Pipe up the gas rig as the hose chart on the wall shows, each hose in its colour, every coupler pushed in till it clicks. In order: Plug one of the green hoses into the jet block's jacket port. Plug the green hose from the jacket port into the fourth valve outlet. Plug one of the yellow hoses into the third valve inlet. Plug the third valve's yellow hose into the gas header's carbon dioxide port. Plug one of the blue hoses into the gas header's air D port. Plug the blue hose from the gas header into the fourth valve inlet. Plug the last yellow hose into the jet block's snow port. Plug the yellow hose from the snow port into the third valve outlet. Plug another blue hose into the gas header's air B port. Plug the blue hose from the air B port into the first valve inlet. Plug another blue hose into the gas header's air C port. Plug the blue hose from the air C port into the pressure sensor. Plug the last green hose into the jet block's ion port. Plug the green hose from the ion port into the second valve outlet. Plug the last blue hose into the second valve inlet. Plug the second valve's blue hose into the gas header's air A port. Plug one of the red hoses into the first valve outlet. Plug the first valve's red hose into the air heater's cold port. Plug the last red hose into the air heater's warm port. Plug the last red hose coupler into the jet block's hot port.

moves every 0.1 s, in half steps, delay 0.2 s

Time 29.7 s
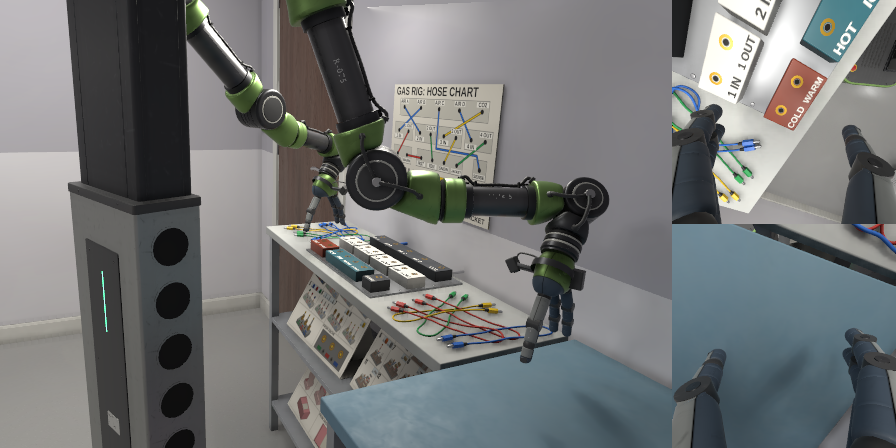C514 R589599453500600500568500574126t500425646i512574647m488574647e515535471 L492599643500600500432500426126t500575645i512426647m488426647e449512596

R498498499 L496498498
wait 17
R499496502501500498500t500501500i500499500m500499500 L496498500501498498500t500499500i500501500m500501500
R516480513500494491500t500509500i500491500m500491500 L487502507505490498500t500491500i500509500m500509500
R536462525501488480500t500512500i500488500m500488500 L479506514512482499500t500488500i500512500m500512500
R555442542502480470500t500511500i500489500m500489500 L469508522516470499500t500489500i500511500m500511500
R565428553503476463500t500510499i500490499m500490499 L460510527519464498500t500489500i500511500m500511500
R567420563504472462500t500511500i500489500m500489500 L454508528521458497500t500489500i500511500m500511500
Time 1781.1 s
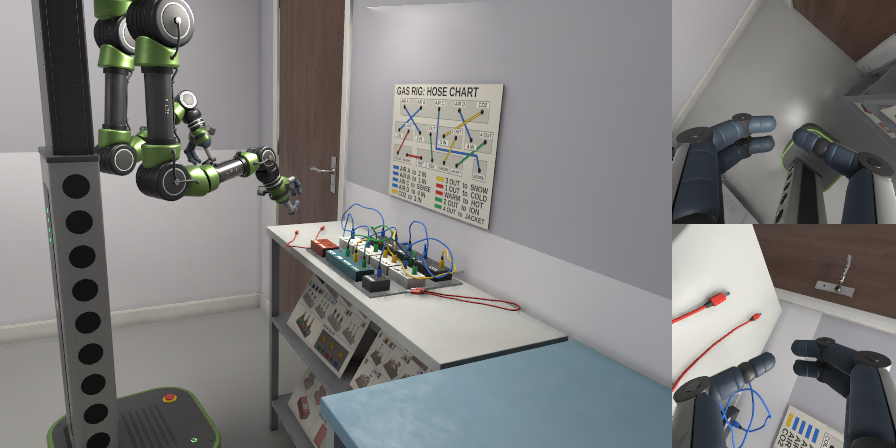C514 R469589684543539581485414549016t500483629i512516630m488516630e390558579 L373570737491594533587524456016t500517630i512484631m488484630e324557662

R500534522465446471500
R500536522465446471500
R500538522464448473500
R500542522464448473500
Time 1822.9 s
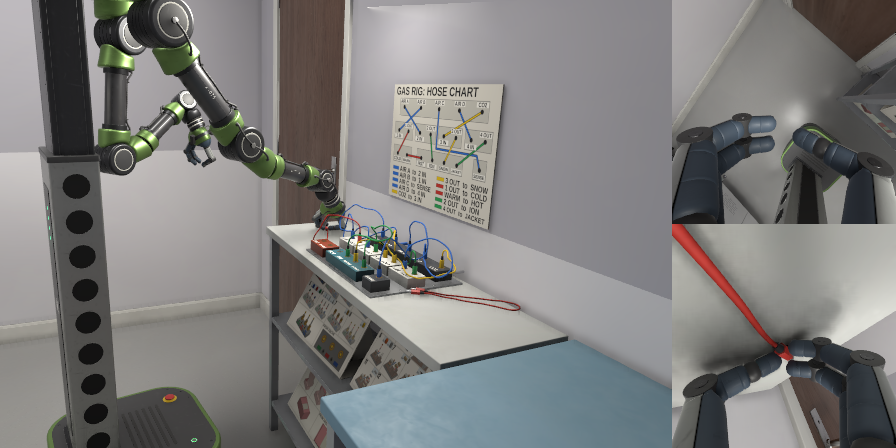C514 R493621712484578561407467517004t500489629i512513631m488508631e432538623 L373570737491594533587524456016t500517630i512484631m488484630e324557662

hold
hold
hold
hold
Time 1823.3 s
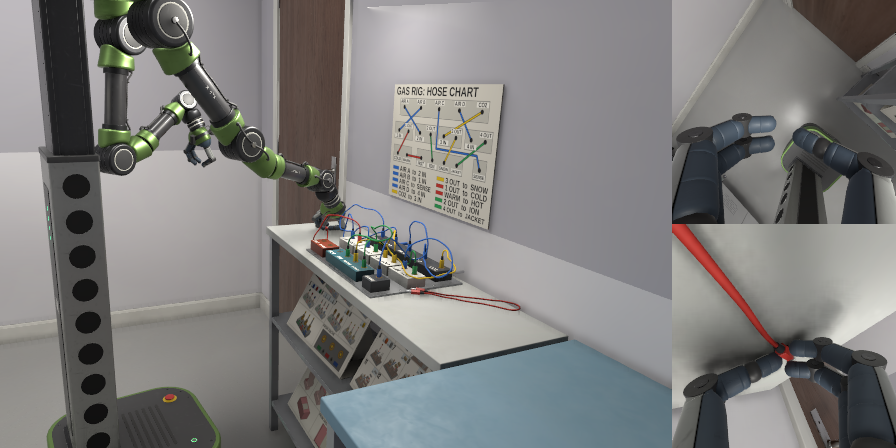C514 R494621712484578561407467517003t500490628i512514630m488508630e432537623 L373570737491594533587524456016t500517630i512484631m488484630e324557662

Rt500503499i500494499m500498500
Rt500506497i500492497m500495498
Rt500509495i500490496m500493497
hold
Ri500488495
R496502498i500489495m500498499
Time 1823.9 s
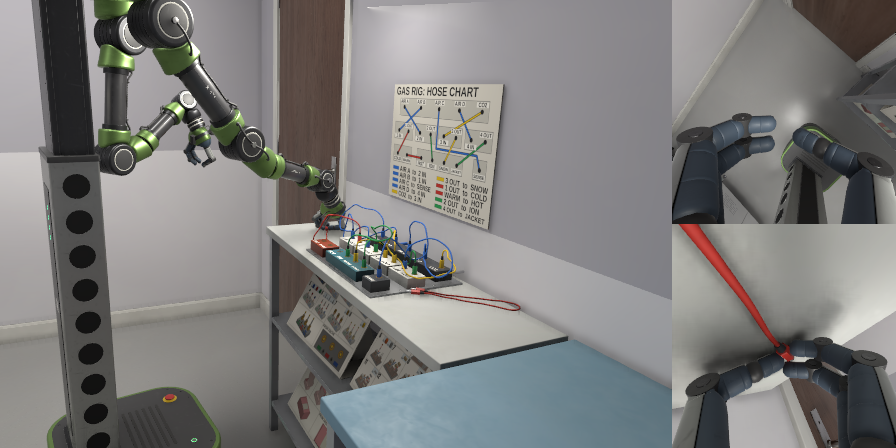C514 R494621712484578561407467517000t500493627i512514630m488504628e432537623 L373570737491594533587524456016t500517630i512484631m488484630e324557662

R496494498
R496486498m500499500
R496476498i500487494
R499470497t500503499i500489495m500501501
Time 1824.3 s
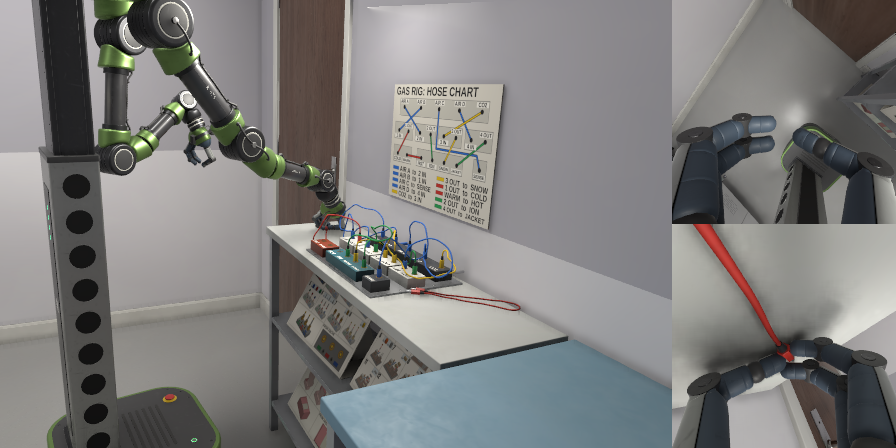C514 R494621712484578561407467517000t500493627i512514631m488503628e432538623 L373570737491594533587524456016t500517630i512484631m488484630e324557662

R499470497i500489494
R499476497
R499484497
hold
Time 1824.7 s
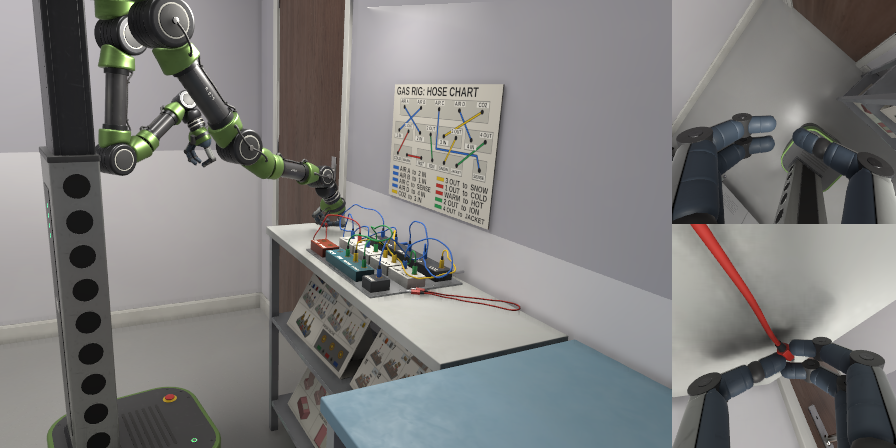C514 R493617712484578561407467517000t500493627i512513632m488503629e430540621 L373570737491594533587524456016t500517630i512484631m488484630e324557662

hold
hold
R498496499
hold
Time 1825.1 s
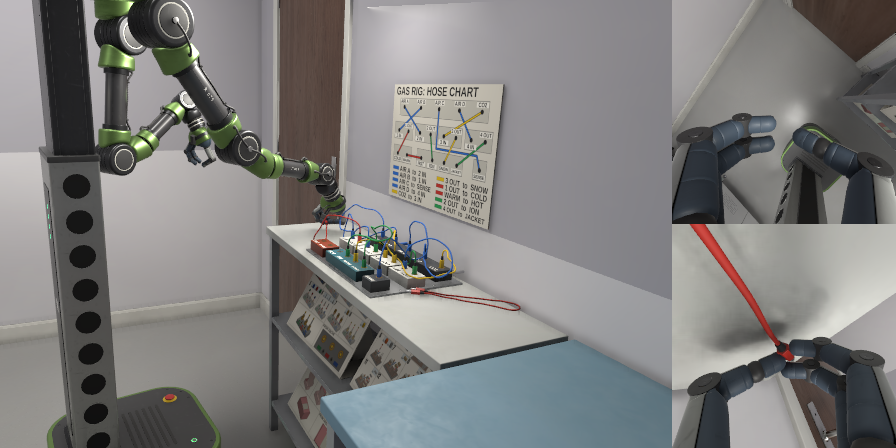C514 R493616712484578561407467517000t500493628i512513632m488503629e429540621 L373570737491594533587524456016t500517630i512484631m488484630e324557662

hold
Ri500489492m500501501
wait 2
R484498487
R466498474501496498500
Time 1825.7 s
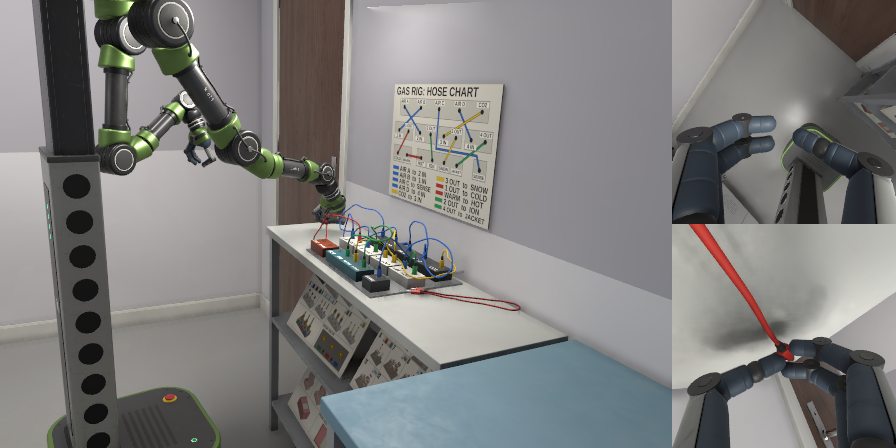C514 R493615712484578561407467517000t500493628i512513631m488504629e429540621 L373570737491594533587524456016t500517630i512484631m488484630e324557662

R440500456502494496500
R420502441501492494500
R408502433502490492500i500488492
R403504430502488492500t500505498i500487491m500500501
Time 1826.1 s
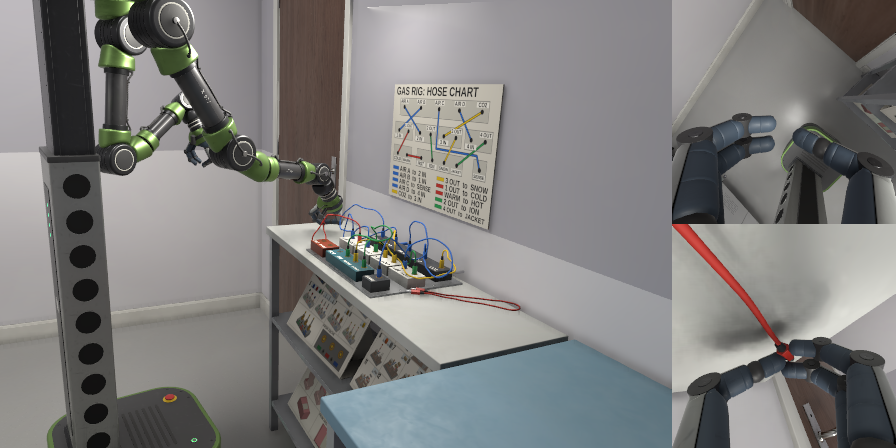C514 R489615709483578561407468516000t500493628i512513631m488504629e425544616 L373570737491594533587524456016t500517630i512484631m488484630e324557662

R403504430503486490500t500506497i500486490m500499500
R401508429503484490500
R403510430505482487500
R405512431505480485500
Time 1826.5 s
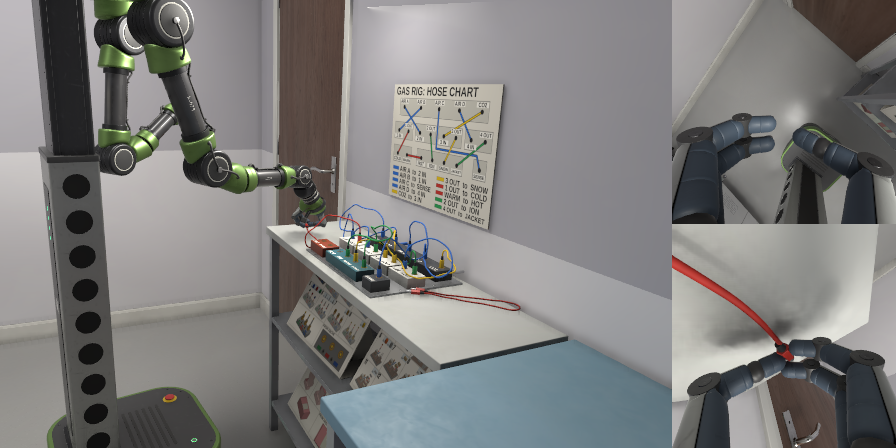C514 R474616698484578560404473510000t500493628i512513631m488504629e410553602 L373570737491594533587524456016t500517630i512484631m488484630e324557662

R421516444506478483500
R440518458504480484500
R466516478504484488500t500505498m500501501
R483512489t500503499i500488491m500502501
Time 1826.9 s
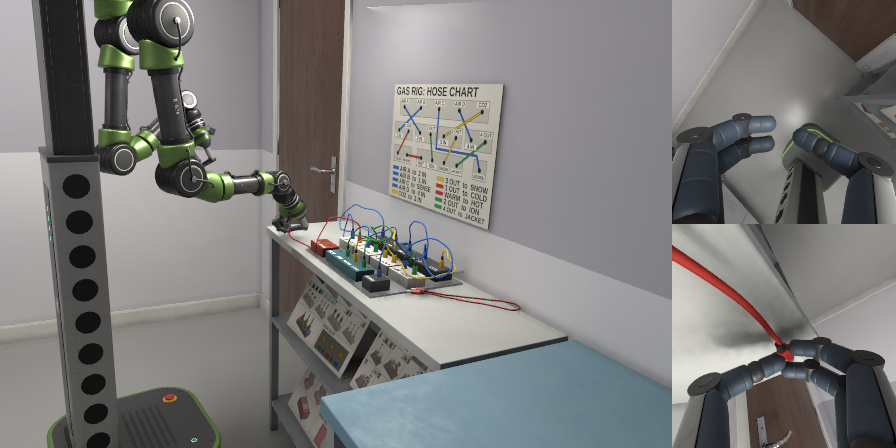C514 R459618687484578560402481499000t500493628i512513631m488503629e397557587 L373570737491594533587524456016t500517630i512484631m488484630e324557662

hold
hold
Rm500501501
R499500497
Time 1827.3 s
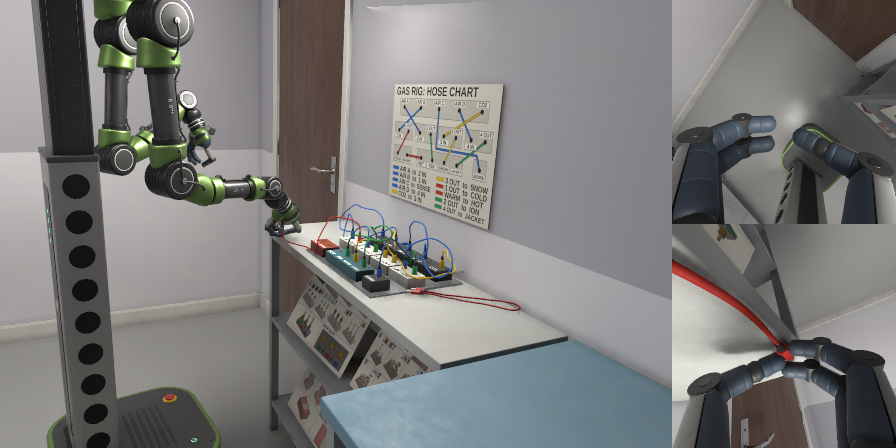C514 R455620684484578560401486492000t500493628i512513631m488504630e393558583 L373570737491594533587524456016t500517630i512484631m488484630e324557662

hold
hold
Rt500502499i500494496
Rt500500499i500499500
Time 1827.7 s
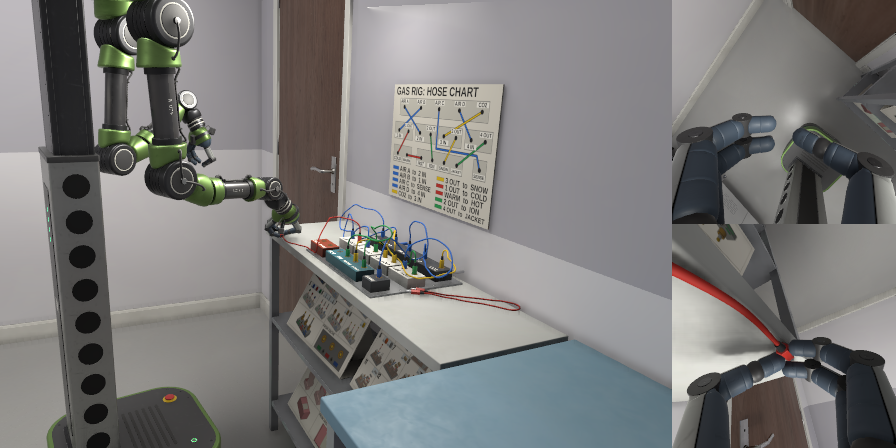C514 R455621684484578560401486492000t500492628i512513631m488505630e393558583 L373570737491594533587524456016t500517630i512484631m488484630e324557662

Rt500498500i500501500m500502500
Rt500497500i500503500m500503500
Rt500496500i500504500m500505500
Rt500496500i500505500
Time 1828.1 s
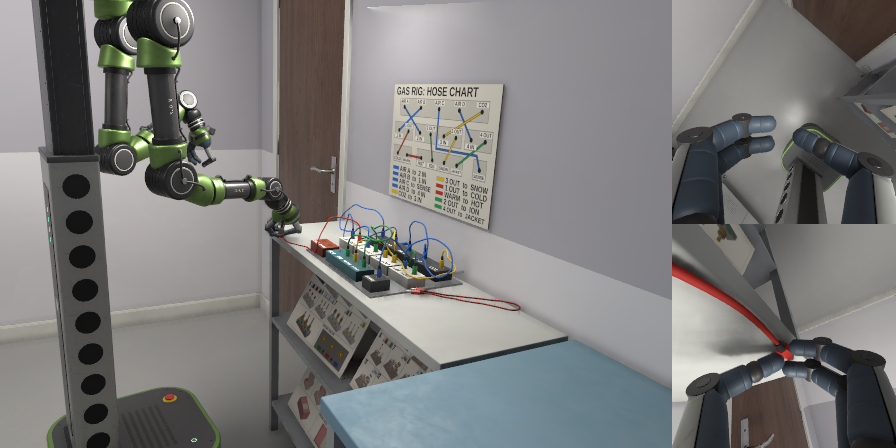C514 R455621684484578560401486492001t500491628i512514632m488505630e393558583 L373570737491594533587524456016t500517630i512484631m488484630e324557662

Ri500502500m500506500
Rt500498501i500498499m500505500
Rt500498501m500504500
hold
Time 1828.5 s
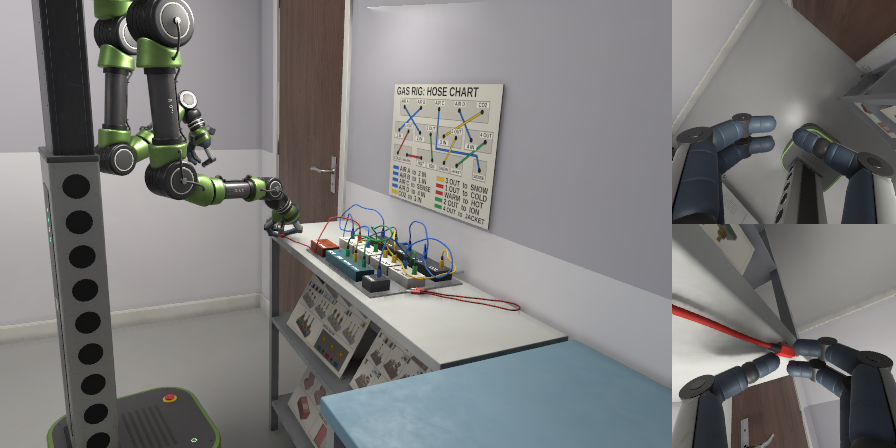C514 R455621684484578560401486492011t500487628i512518632m488511630e393558583 L373570737491594533587524456016t500517630i512484631m488484630e324557662

R498500499
R498502499
R499504502
R499506502
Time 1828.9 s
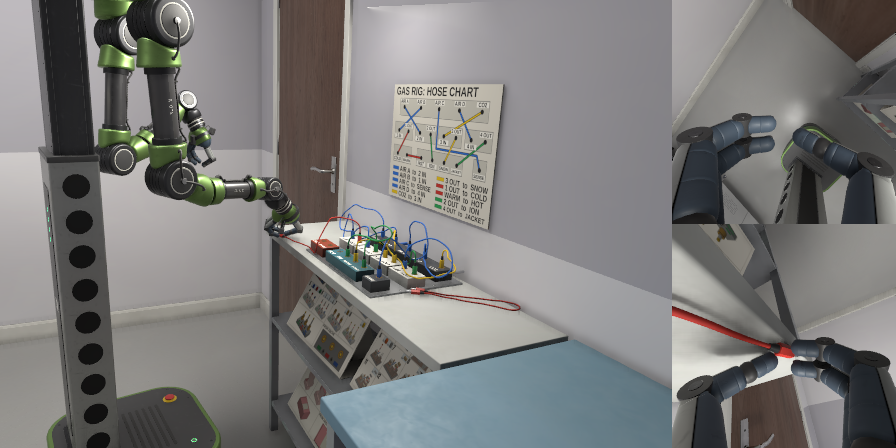C514 R455621684484578560401486492012t500485629i512515631m488514630e393558583 L373570737491594533587524456016t500517630i512484631m488484630e324557662

hold
R498504499t500499501i500499500
hold
hold
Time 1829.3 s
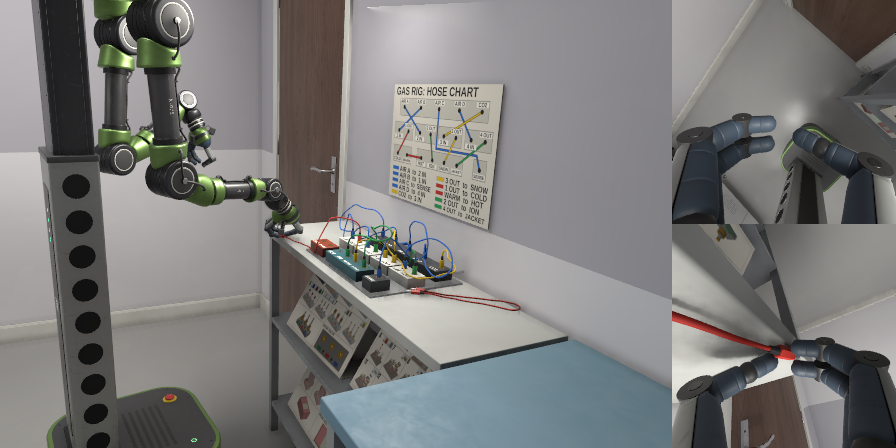C514 R455621685484578560401486492012t500486628i512515631m488514630e394558584 L373570737491594533587524456016t500517630i512484631m488484630e324557662

Rt500498502
Rt500502501i500496499m500496500
Rt500503501i500495500m500495500
Rt500504501i500495500
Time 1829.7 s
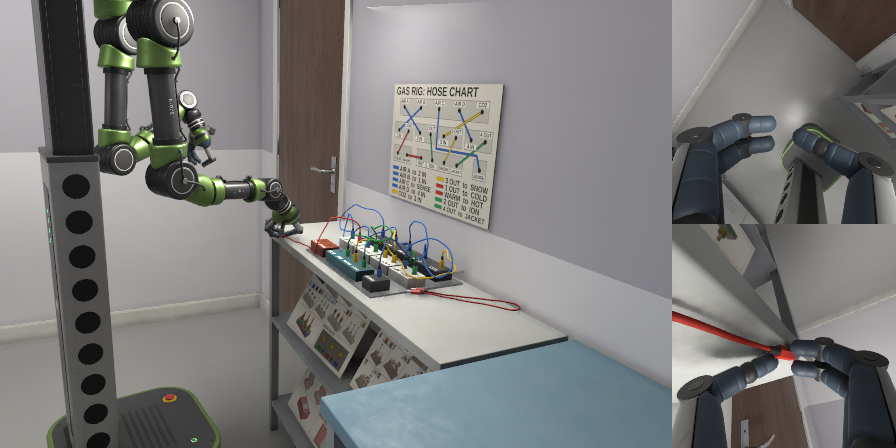C514 R455621685484578560401486492011t500486628i512515631m488514630e394558584 L373570737491594533587524456016t500517630i512484631m488484630e324557662

Rt500498501i500501500m500495500
Ri500501499m500495500
Rm500495500
Rt500501500i500498499m500500499
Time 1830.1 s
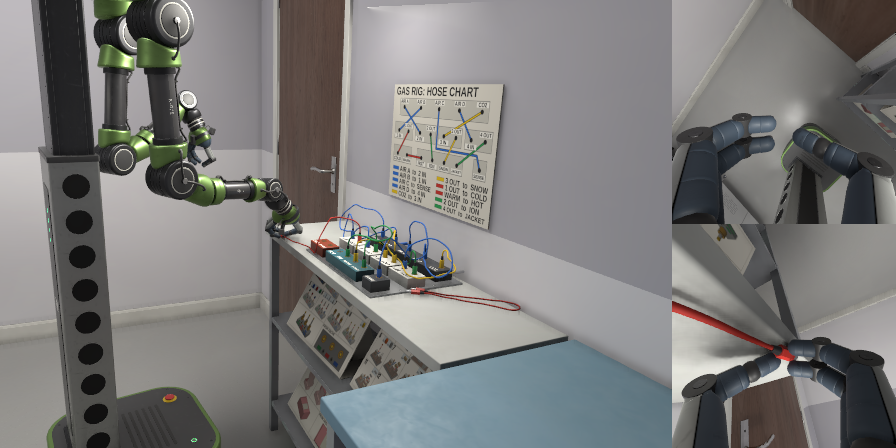C514 R455621685484578560401486492006t500488629i512513632m488510631e394558584 L373570737491594533587524456016t500517630i512484631m488484630e324557662

Rt500503499i500497499m500500499
hold
hold
hold
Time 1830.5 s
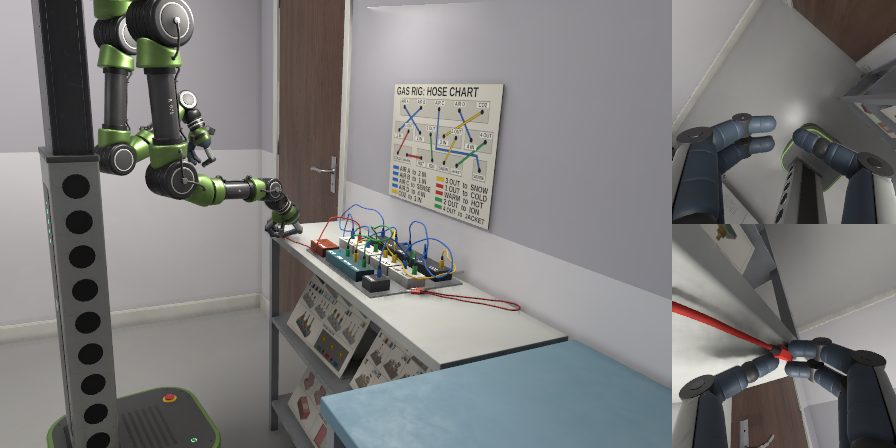C514 R455621685484578560401486492006t500487629i512513630m488508630e394558584 L373570737491594533587524456016t500517630i512484631m488484630e324557662

hold
hold
hold
hold
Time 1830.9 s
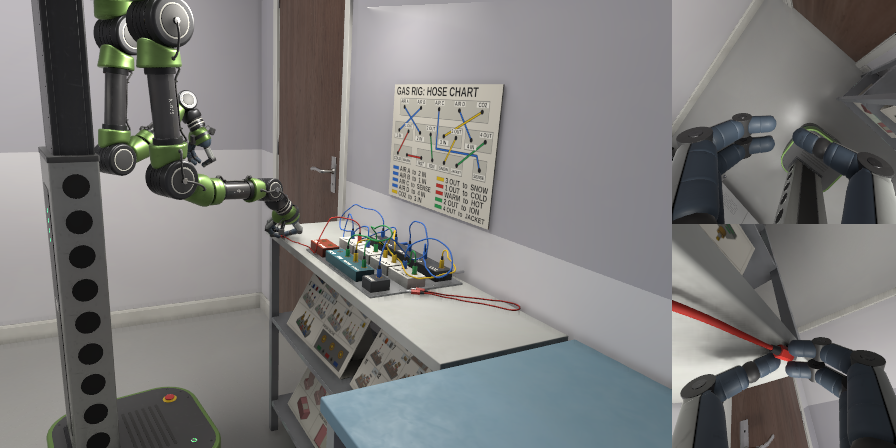C514 R455621685484578560401486492005t500488629i512513630m488508630e394558584 L373570737491594533587524456016t500517630i512484631m488484630e324557662

hold
Rt500503498i500496498m500497499
Rt500507497i500493497m500495498
Rt500509494i500491495m500493496
Rt500509495m500494498
R499492497i500490494
R501482498t500506498i500489494
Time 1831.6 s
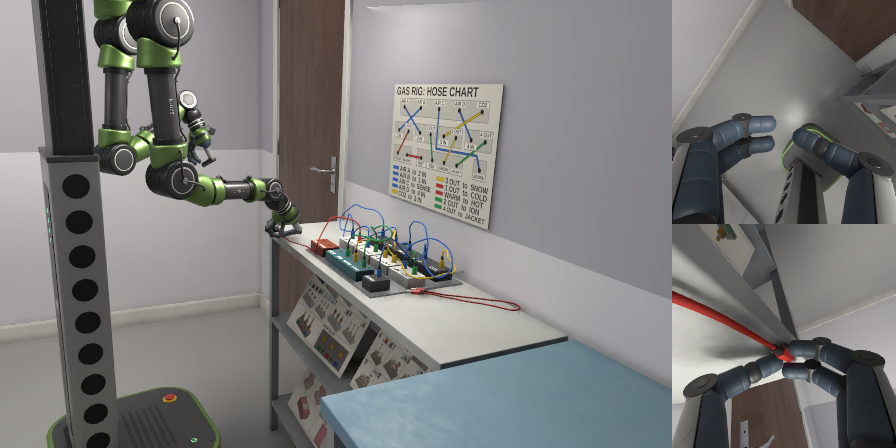C514 R455622685484578560401486492000t500491626i512513631m488503627e394558584 L373570737491594533587524456016t500517630i512484631m488484630e324557662

R512468504t500504499i500490495
R524460510t500501501i500492496m500502501
R531460514t500500501i500493496
R529464513
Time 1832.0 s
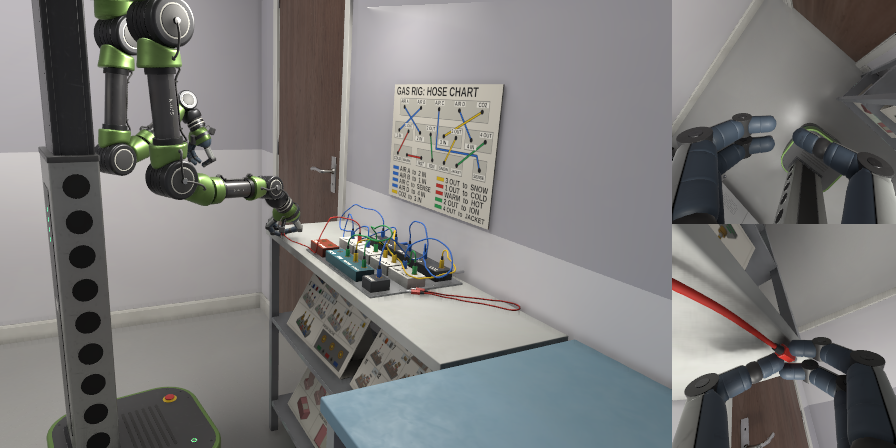C514 R456619685484578560401486492000t500491627i512513631m488502627e394558584 L373570737491594533587524456016t500517630i512484631m488484630e324557662

R520476510
Rt500503499i500493496
hold
hold
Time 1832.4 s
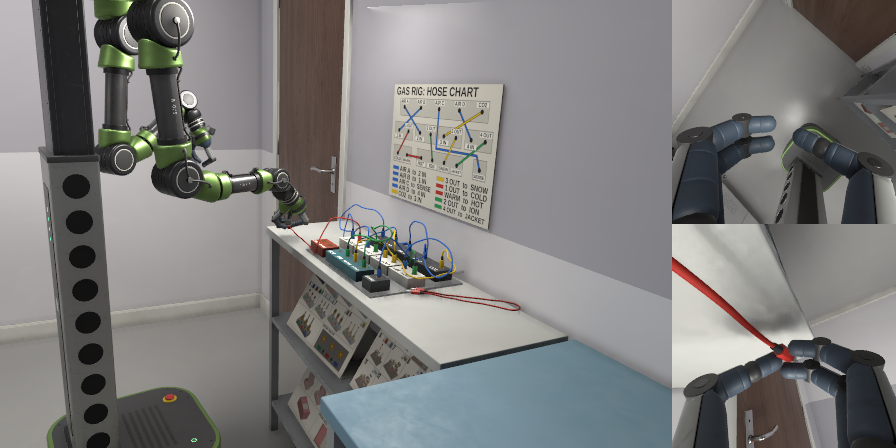C514 R461614687484578560401486492001t500490629i512512631m488504628e396557587 L373570737491594533587524456016t500517630i512484631m488484630e324557662

R503494490
R508490479
R515484465
R519478454
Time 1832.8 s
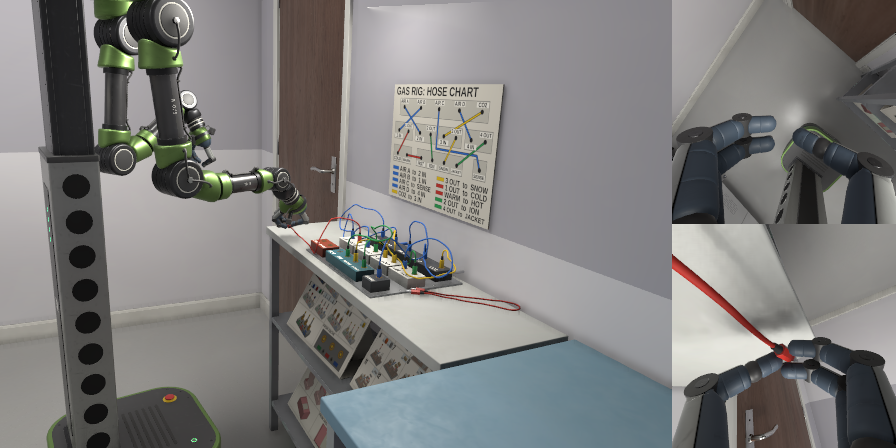C514 R461613687484578560401486492001t500490629i512512631m488504628e396557587 L373570737491594533587524456016t500517630i512484631m488484630e324557662

R521476450
R517476453
R512482468
hold
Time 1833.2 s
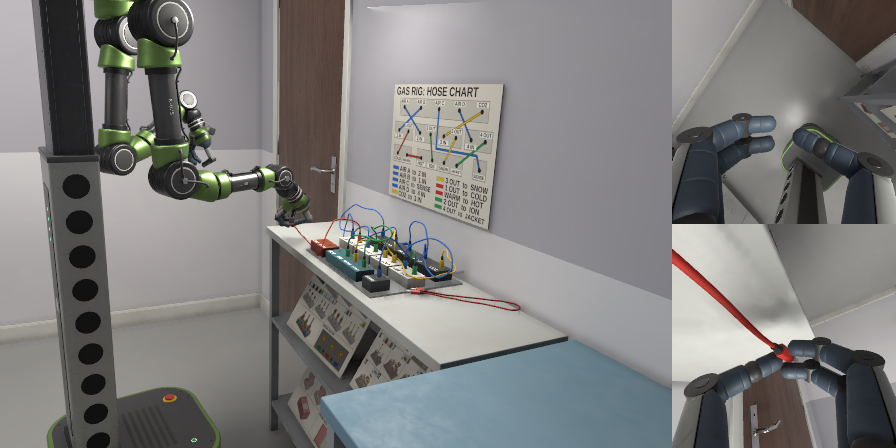C514 R464610680484578560401486492001t500490629i512512631m488504628e395558584 L373570737491594533587524456016t500517630i512484631m488484630e324557662

hold
hold
hold
R500476500500502500500
R500450500503504504500
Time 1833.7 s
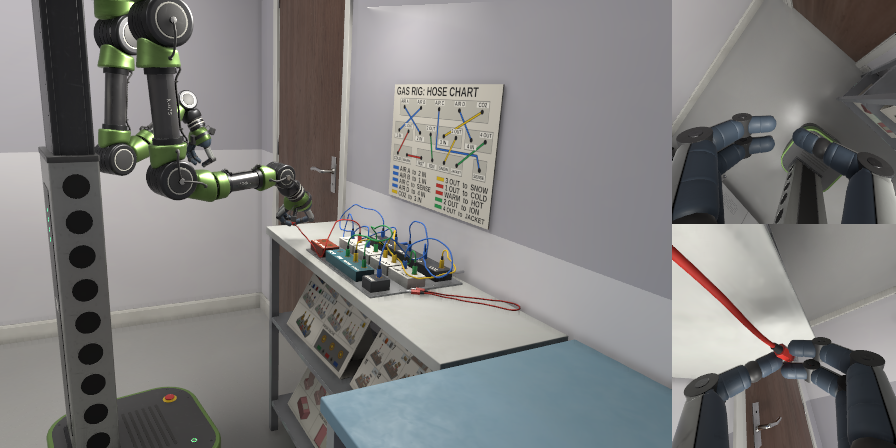C514 R465608677483578560401486492001t500490629i512512631m488504628e394558583 L373570737491594533587524456016t500517630i512484631m488484630e324557662

R503416499508508506500
R505396498513514514500
R507386499521522520500
R510386498528528525500
